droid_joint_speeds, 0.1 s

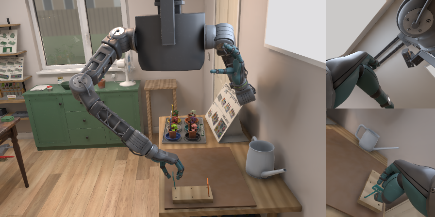R joints 56 27 -104 83 113 -25 -70, 396 38 1017, -1 20 -98, -10 98 20, 24, tips 15 27 125, 21 66 125, 4 66 125, -13 67 121. L joints -48 16 16 138 -2 71 77, 235 227 1481, 34 -84 42, -1 -45 -89, 96, tips 15 12 123, 21 -106 124, 4 -106 125, -13 -107 122. Torso joints 676. Base. Camera 1347 162 1688, -92 -15 -36, -14 99 -4

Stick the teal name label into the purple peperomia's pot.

[0.00, 0.00, 0.00, 0.00, 0.00, 0.00, 0.00, 0.87, 0.000, 0.000, 0.000, 0.000, 0.000, 0.000, 0.000, 0.000, 0.000, 0.000, 0.000, 0.000, 0.00, 0.00, 0.00, 0.00, 0.00, 0.00, 0.00, 0.00, 0.000, 0.000, 0.000, 0.000, 0.000, 0.000, 0.000, 0.000, 0.000, 0.000, 0.000, 0.000, 0.000, 0.000, 0.000, 0.00]
